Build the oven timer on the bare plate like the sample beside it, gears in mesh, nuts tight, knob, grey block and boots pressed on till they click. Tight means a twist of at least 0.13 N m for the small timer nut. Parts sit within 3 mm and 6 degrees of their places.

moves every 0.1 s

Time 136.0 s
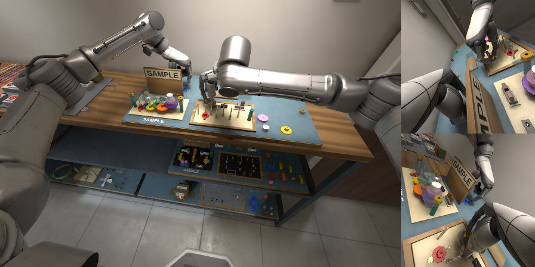C547 R509596382500600500458500591006t517536622i520567623m507548568r489547560e600552318 L482595412500600500401500490012t515469634i516430635m507453580r489457571e412555338

R509479495t500498500i500502500 L503511497
R521475489t499493500i499506500m500499503r500499503 L501506498t500496500i500505500
R533478483i498504500m500499506r500499505 Lt500497500i500505500
R542485480m500500506r500499506 Lt500497500i500505500
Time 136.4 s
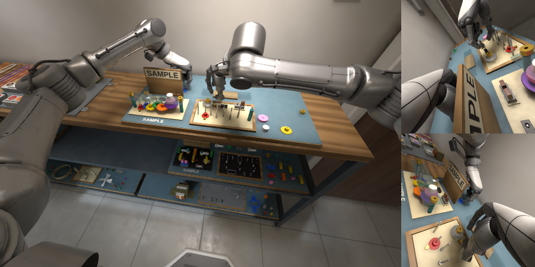C547 R515588379500600500458500591011t517532622i519571623m507548570r489546562e608547314 L482599411500600500401500490005t516465634i517435636m507453580r489457571e412557338

R545491478m500500507r500499506 Lt501497500i501505500
R547494477m500500506r500498505 Lt501496500i501506500
R546496477r500498504e539494469 L500498499t500497499i501504498
R545497478m500500502e536494468 L500488499t500492497i501508496m500500497r500500498
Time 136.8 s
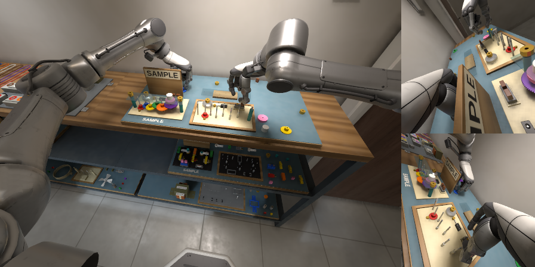C547 R536584369500600501458499591014t516529622i518572623m507547579r489544570e624545302 L482599411500600500401500490001t516463635i517439636m507453580r489457571e411557338

R544499479m500500501e533496467 L500476499t501487496i502512495r500500497
R535502483499499500500r500500501e526498472 L500461498t501488496m500500496r500500497
R525505487 L500450498t501488496m500500497r500500497
R512503493 L502445496500498500500t501489497m500500497r500500497
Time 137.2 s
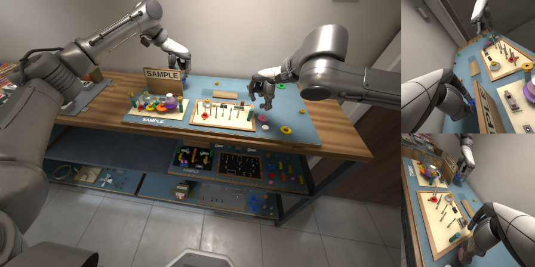C547 R549585363499600500457499590014t516529622i518572623m507547580r489544571e636544290 L482587411500600500401500490000t517462634i518439635m507452577r489457568e412549339

R504502497 L504449492500495501500t501489497m500500497r500500497
L509463485500490501500t501489497m500500497r500499497
L513480478500484500500t501489496m500500497r500499497
L516495473500481500500t501489496m500500497r500499497e481496492
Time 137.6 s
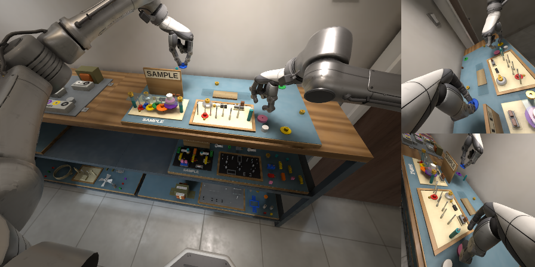C547 R552586362499600500457500590014t516529622i518572623m507547580r489544571e637544289 L486569406499600500403499476000t517462634i518440635m507452572r489456563e408542337

L517502472500481499500t501489496m500500497e482498492
L518506472500481499500t501489497m500500497r500499498
L518507473500481499500
L517509472500481499500t501489497m500499498r499498499
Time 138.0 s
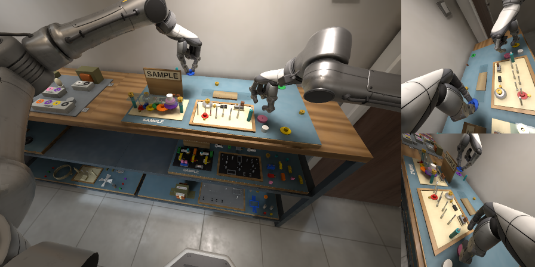C547 R552586362500600500457500590014t516529622i518572623m507547580r489544571e637545289 L493571395499600500414500449000t517462634i518440635m507452569r489455561e401541334

L517508473500481499500t501488496
L517508473499480500500
L518508473499480500500
L518508473500481500500
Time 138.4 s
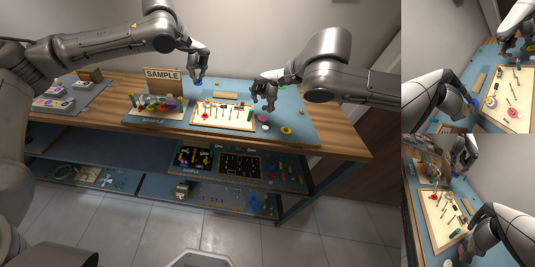C547 R552586362500600500457500590014t516529622i518572623m507547580r489544571e637545289 L501575384500600500432500427000t517462634i518439635m507451568r488453560e402542334

L517509473500481500500
L517509473500481500500
L517510473500481500500
L515511476500483500500
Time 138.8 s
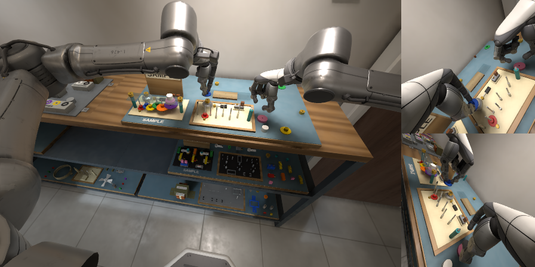C547 R552586362500600500457500590014t516529622i518572623m507547580r489544571e637545289 L508579373500600500454500411000t517462634i518439635m507451568r488453560e408544337

L512513480499486500500
L507509488499492500500
L502503495500497500500
hold
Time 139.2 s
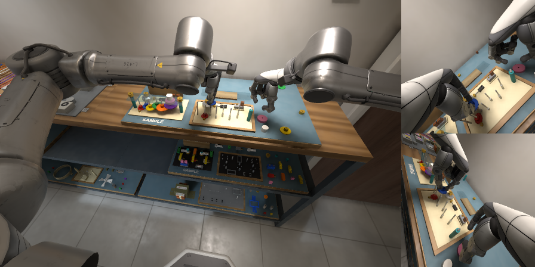C547 R551586362500600500457500590014t516529622i518572623m507547580r489544571e636545289 L511583368500600500467500406000t517462634i518439635m507451568r488453560e414546339

hold
hold
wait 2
L499500500
hold
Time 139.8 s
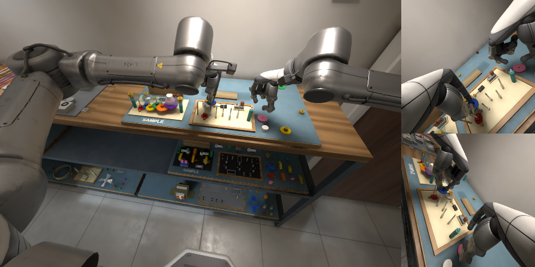C547 R552586362500600500457500590014t516529622i518572623m507547580r489544571e637545289 L511583368500600500467500406000t517462634i518439635m507451568r488453560e414546339

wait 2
Ri500501502
Rt498494506i498509508
Rt496481512i498523512
Rt494468510i499533508
Rt495469504i501528502
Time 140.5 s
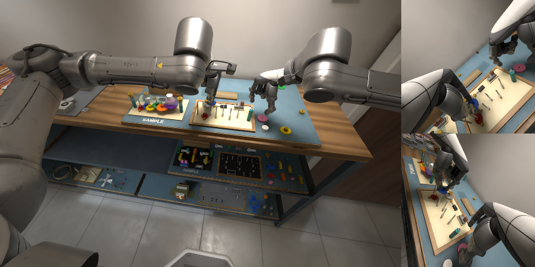C547 R552586362500600500457500590036t513517632i516590635m507547580r489544571e637545289 L511583368500600500467500406000t517462634i518439635m507451568r488453560e414546339

Rt497480499
hold
Rt500497499i500501500
hold
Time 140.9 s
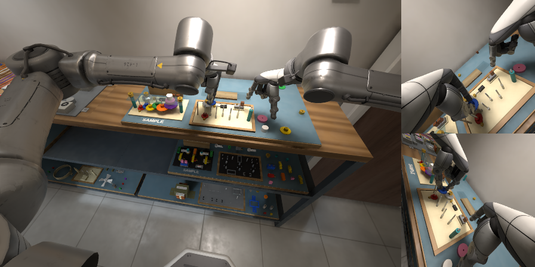C547 R552586362500600500457500590073t509491633i517612634m507547580r489544571e637545289 L511583368500600500467500406000t517462634i518439635m507451568r488453560e414546339

Rt500503501i499496501
R501499498t501507501i499493501 L499500500
R503499497t502510501i500491501 L498501500
R505500497t502511500i500493499 L498502500
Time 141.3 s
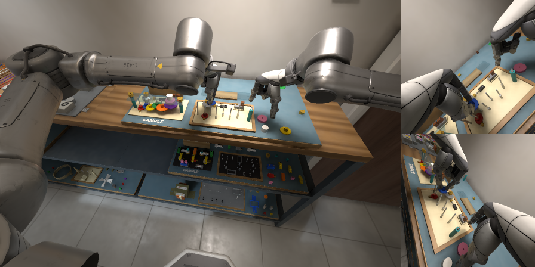C547 R552586362500600500457500590060t510498634i516601637m507547580r489544571e637544289 L511583368500600500467500406000t517462634i518439635m507451568r488453560e413547339

R506500497t501509500 L499502500
R507500496t502509500i500499498 L499503499
R507500495t502510500i500497499 L499502499
R508500494t502510500i500493500 L499501499
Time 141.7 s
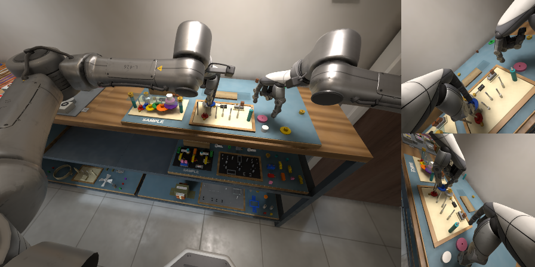C547 R556587360500600500457500590044t512511634i516596636m507547580r489544571e639544286 L511585368500600500467500406000t517461634i518439635m507451568r488453560e413547339

R509500494t502510500i500490500
R510500494t502509500i500490500
R511500494t501508500i500489500
R512500494t501507500i500489500
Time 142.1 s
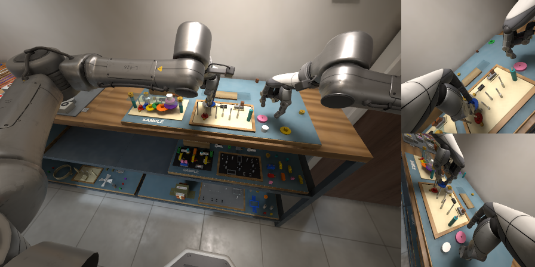C547 R560587358500600500457500590026t514522634i516582636m507547580r489544571e642544282 L510585368500600500467500406000t517461634i518439635m507451568r488453560e413548339

R511500493t501507500i500489500
R511501493t501507500
R511501493t500502500i500494500
R512500494t501503500i500495500
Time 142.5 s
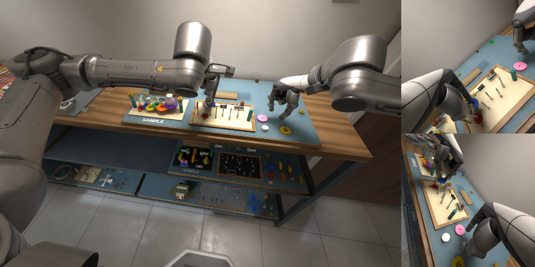C547 R565588355500600500457500590015t515528634i516573636m507547580r489544571e645543277 L510585368500600500467500406000t517461634i518439635m507451568r488453560e413548339

R512500494i500496499
R511501493t500499500i500498500
R511501493t500499500
R511500493t500504499i500495499r500500499
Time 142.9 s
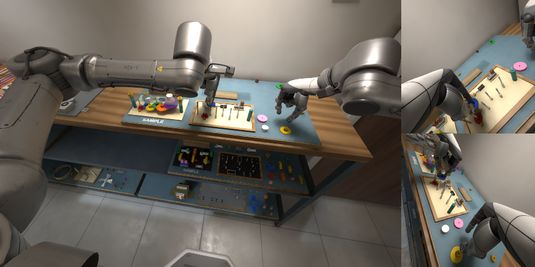C547 R571588353500600500457500590014t515529634i516570636m507547580r489544571e648543271 L510585368500600500467500406000t517461634i518439635m507451568r488453560e413548339

R512500494t501502500i500500499r499500500
R511501494i500501500r500499500
R510502494r500500501
R509501494500499499500
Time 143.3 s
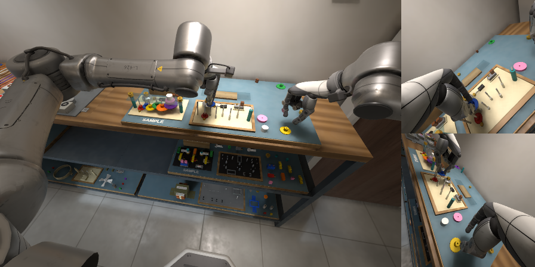C547 R575589351500600500457500590012t515531634i517570635m507547580r489543572e650542266 L510585368500600500467500406000t517461634i518439635m507451568r488453560e413548339

R509501495
R507501496500500500500
R506502496r500500499
R505502496
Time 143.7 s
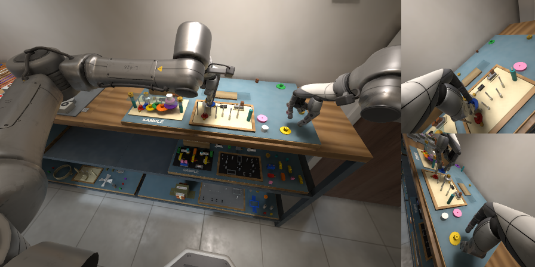C547 R579590349500600500457500590012t515531634i517570635m507547580r489544571e651541262 L510585368500600500467500406000t517461634i518439635m507451568r488453560e413548339

R504502497
R502502498
R501502498
hold
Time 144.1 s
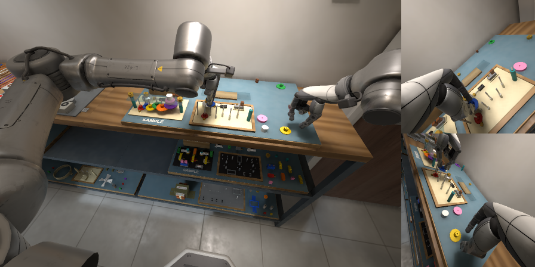C547 R580591349500600500457500590012t515531634i517570635m507547580r489543571e652541261 L510585368500600500467500406000t517461634i518439635m507451568r488453560e413548339

R499500499
hold
hold
hold
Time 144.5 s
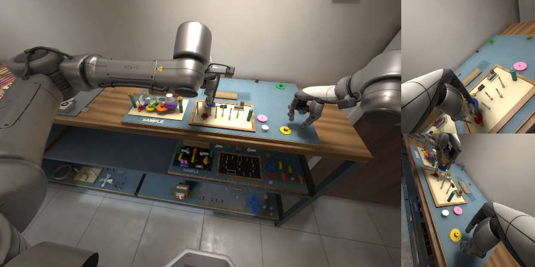C547 R580592349500600500457500590012t515531634i517570635m507547580r489543571e652541261 L510585368500600500467500406000t517461634i518439635m507451568r488453560e413548339

hold
hold
R498499499
hold
hold
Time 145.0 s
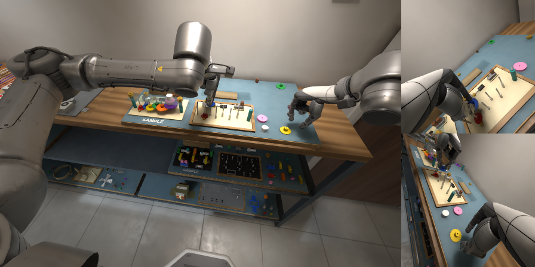C547 R580592349500600500457500590012t515531634i517570635m507547580r489543571e652541261 L510585368500600500467500406000t517461634i518439635m507451568r488453560e413548339

hold
R493502500 L498511498e499505500
R487507500 L498522498t502492498i501509497e498512499
R487511500 L499527499t500497499i500503499
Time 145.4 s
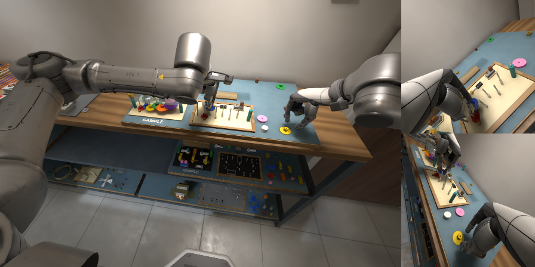C547 R577594349500600500457500590012t515531634i517570635m507547580r489543571e651543263 L510591368500600500467500406000t517461634i517439636m507451568r488453560e412550339

R491513500t500502500i500499500 L499525499t500501500i501500500
R495512499t501505500i500495500 L499514499i500499500
R497511499 L499505498t500501500
R499506499t501504500i501495500e500503502 Li500499500
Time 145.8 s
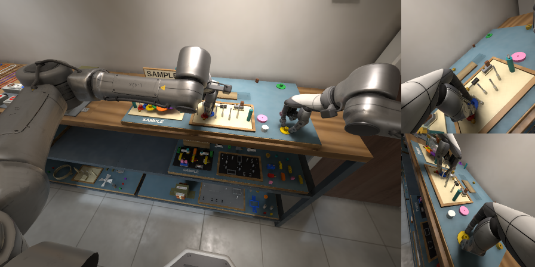C547 R575599349500600500457500590006t516535634i517566636m507547580r489543571e651547265 L510596368500600500467500406003t516463634i517437636m507451568r488453560e412554339

R499502499t501504500i501495500e499498502 L499497499t500503500i500497500
Rt501504500i501495500e499499502 L499487500t499506500i499492499m500501503r500501503
Rt500504500i500495500 L498476500m500501504r501503506
Rt500501500i500498500 L498466502500498500500i499496500m500501508r501503507
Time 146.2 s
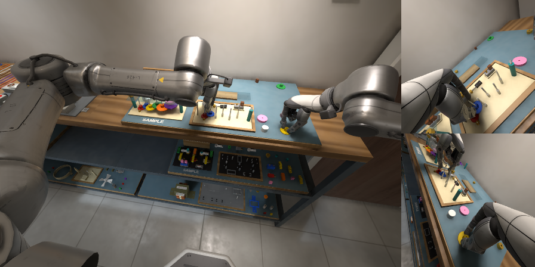C547 R575599349500600500457500590001t516537635i517562636m507547580r489543571e651546265 L510590369500600500467500406011t515469634i517430635m507452571r489456565e412551339

R500498499t501506498i501494498m500500499r500500499 L496466506500496500500i500498500m499500505r500502507
R499489499t501511496i502489495m500500496r500500497 L491470514500492500500i500499500m499500504
R495478500500501500500t501513496i502488495r500500497 L486477522500489500500m500500502r500500503
R483469503500503500500t501512496m500500497r500500497 L482486528500485500500m500500502
